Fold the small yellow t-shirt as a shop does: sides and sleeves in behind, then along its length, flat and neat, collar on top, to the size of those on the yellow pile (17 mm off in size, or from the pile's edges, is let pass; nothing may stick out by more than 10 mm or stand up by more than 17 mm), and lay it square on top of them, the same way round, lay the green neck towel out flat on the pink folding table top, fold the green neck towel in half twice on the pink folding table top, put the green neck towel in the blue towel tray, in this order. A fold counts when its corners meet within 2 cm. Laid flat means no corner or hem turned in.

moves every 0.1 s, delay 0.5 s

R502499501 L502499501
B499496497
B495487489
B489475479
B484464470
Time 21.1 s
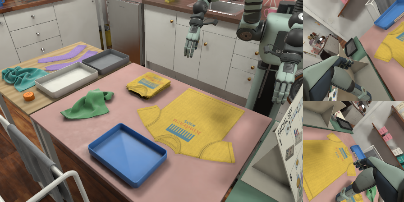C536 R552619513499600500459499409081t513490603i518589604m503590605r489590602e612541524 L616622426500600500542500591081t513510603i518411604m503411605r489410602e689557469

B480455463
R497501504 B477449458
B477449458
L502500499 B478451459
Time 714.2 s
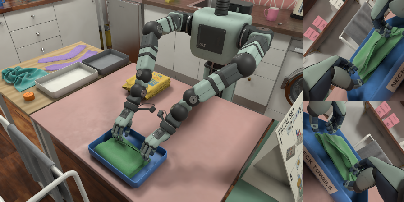C536 R471675425487597480446476419027t513519604i518557605m503559605r489560602e503593512 L497673398478596481573529562026t512480605i518441605m503441605r490441602e586601443

R500490502i500501500r500502500 L501491503500501500500
R500490501499500500500 L501491503499501501500
R501490501499500501500e497499502 L501493503i500499500m500499500
R501492501499500501500i499501500 L501494503500501500500
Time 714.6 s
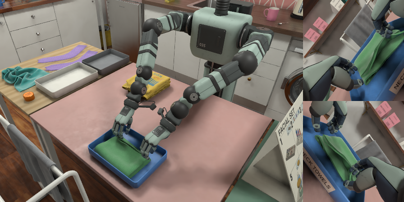C536 R472672426489598483446480418025t513520604i518557605m503558606r489557602e503589513 L497669398478596482574528561026t512480605i518441605m503441605r490441602e586597443

R499493501498500501500 L500494503500501500500
L501496502
R501498501m500500499 L501498501e501505500
hold
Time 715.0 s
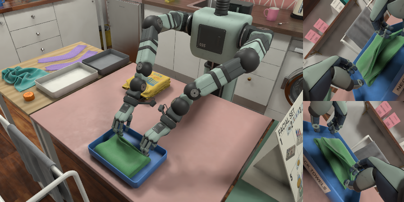C536 R472668426489598483446480418024t513521604i518557605m503558606r489558602e502586514 L497666399478596482575528560028t512481605i518440605m503440605r490440602e588595443

Ri500500501
hold
hold
hold
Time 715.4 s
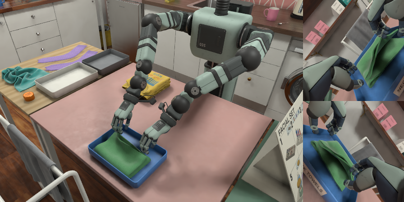C536 R471666426488598482446478419025t513521604i517558605m503558606r489558602e502585514 L497664400478596482575528559029t512481605i518440605m503439605r490440602e588594442

L498499501500501500500t500499500i500501500m500501500r500501500
L494499500500502500500t500498500m500502500
Ri501500499 L492500500500502500500t501496499m500501500r500502500
Rm500500501 L492500501500502500500t501494499i500502500m500501500r500504500
L491500501500503500500t500498500i500503500m500503500r500502500
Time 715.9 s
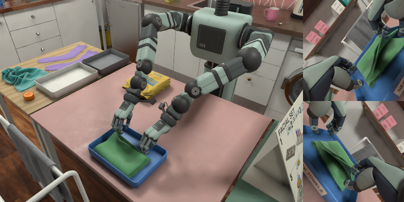C536 R472666426488598482446478419025t513521604i517558606m503558605r489558602e502585514 L497664400478596482575528560029t512481605i518440605m503439605r490440602e588595442

L491500500500503500500t500499500i500501500m500501500r500504500
L490500501500503500500t500497500i500502500m500502500
L491500501500503500500t500498500i500502500m500503500
Ri499500500 L490502502500503499500t500496500i500505500m500505500r500504500
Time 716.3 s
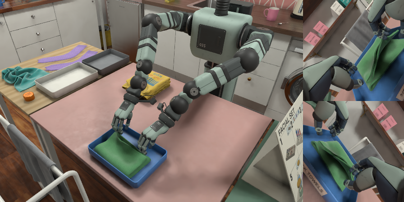C536 R472666426488598482446478419024t513521604i518558605m503558605r489558602e502586514 L494664399477596483577528558025t513478604i518441605m503441605r490441602e585596444

L490503502500503499500t500496500i500505500m500505500r500504500
L490506503501503499500i500505500m500505500r500504500
L490508503501503499500t500496500i500505500m500505500r500504500
L494509503500502500500t499500500i500501500m500501500
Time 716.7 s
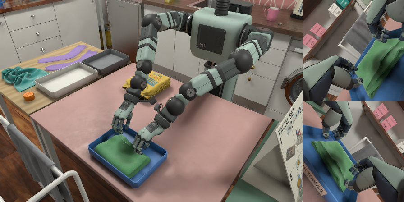C536 R472666426488598482446478419025t513521604i518558605m503558606r489558602e502585514 L490665399477596485579528554020t513475604i518443605m503443605r490445602e581599447

L498508503500501500500t500496499i500502499m500501499
L501508502t499500500i500502500m500502500
L502507503t500499500i500501500m500501500
L503506503t500498500i500502500m500501500
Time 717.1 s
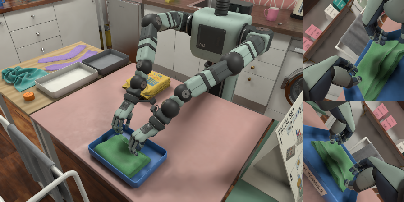C536 R472666426488598482446478419025t513521604i517558605m503558606r489558602e502585514 L485667399478597487582526550010t513471604i518448605m503449605r490450602e574606453

L504506501t500497499m500501499
L503505502t501500500i500501500m500501500
L503504503t500498500i500501500m500501500
L503503502t500498500r500505500
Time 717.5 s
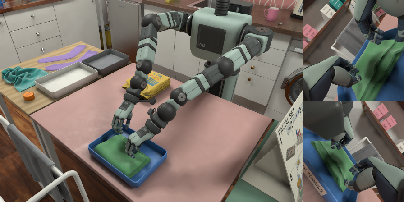C536 R472666426488598482446478419025t513521604i517558605m503558606r489558602e502585514 L483671400478597487583525549006t513469604i518451605m503451605r490452602e570613458

L504503502i500501500m500501500e504509500
Lt500503500i500499500m500500501r500499500
L504501505t499504501i500499500r500497500
hold
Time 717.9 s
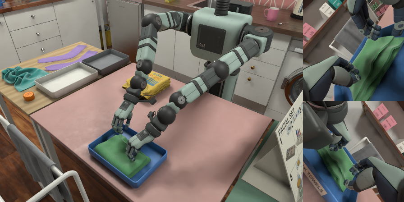C536 R472666426488598482446478419025t513521604i517558605m503558606r489558602e502585514 L483674399478597487583525549003t513467604i517452605m503452605r490452602e569617461

Lm500500499
Lt500503501
hold
R500499501 L504498502t500503501m500499500e502495496
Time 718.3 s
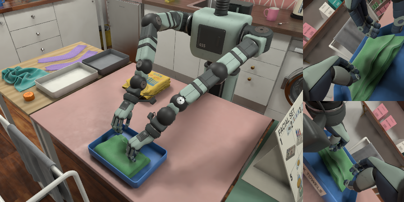C536 R472665426488598481446478419025t513521604i517558605m503558606r489558602e502585514 L483675399478597487584525549001t513466604i517453605m503453605r490455602e569620461

R499500501499500501500 L504496502500500501500t500504501e503485490
R499502501r500501500 L504493502499500501500r500499500e504479489
R499503500499500501500 L504490503t500504500i500499500e504480491
R499502500498500501500 L504490503t500504500i500498500m500499500r500498500e504486494
R499503501498500501500 L505490503500499501500t500501500e504488493
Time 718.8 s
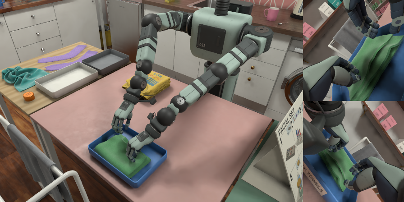C536 R472666426488598482446478419025t513521604i517558605m503558606r489558602e502586514 L483676400478597487584525549003t512468604i517452605m503453605r490452602e569619461

R498504501i500501500 L505490503i500498500m500498500r500498500e503488495
R498504501499500501500 L505489502499499500500e502489497
R498504501 L505490502499499500500t500501499i500497500m500497500r500497500
R497504500 L507490502
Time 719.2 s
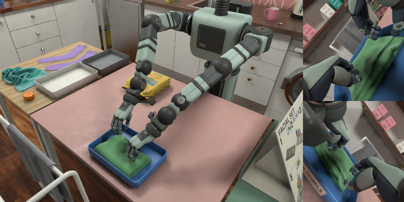C536 R471667426487597481447477419025t513521604i517558605m503558606r489559602e502586514 L483674400477596487583526549006t513471605i517452605m503452605r490452602e571611457

R498505500 L510490502500498500500t500503500i500497501m500497501r500497500
R499505501 L512490502500497500500t500503500i500497500m500497500r500497500
R498505501 L513491502t500504500i500497500m500496500r500496500
R499505501 L513492502500498500500t500504500i500497500m500496500
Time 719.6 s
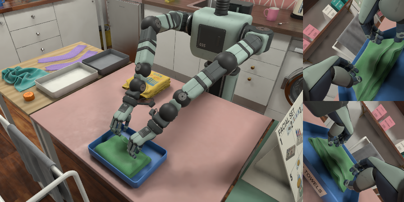C536 R470669426486597478447474419025t513521604i517559605m503558606r489559602e501589514 L484669400477596486582527550010t513472605i518450605m503450605r490449602e573602453

R500505501 L512494501500497500500
R500504501 L511495502t500503500i500497500m500497500r500498500
R501503501 L511496502500498500500t500503500i500497500m500497500r500497500
R501503501 L510497502500498500500
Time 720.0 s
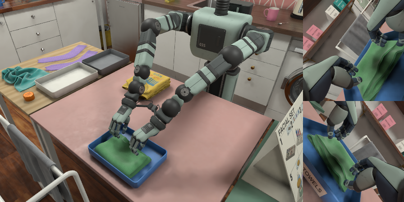C536 R468671425485597478447474419025t513521604i517559605m503558606r489559602e501592514 L488666400477596485581528552016t512475604i518446605m503447605r490446602e577594450

R501503502 L509497501500498500500t500503500i500498500m500498500r500497500
R501502502 L509498501500498500500
R500502501 L508498502499499501500i500498500m500499500
L507498502499499501500m500499500
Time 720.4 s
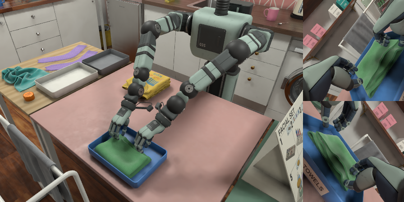C536 R468674425485597478447474419025t513521604i517559605m503558606r489559602e501593513 L493663400477596484579528555023t512478604i518443605m503443605r489443602e580589448

R501501501 L505499501
Rm500501499
hold
Rt500499500
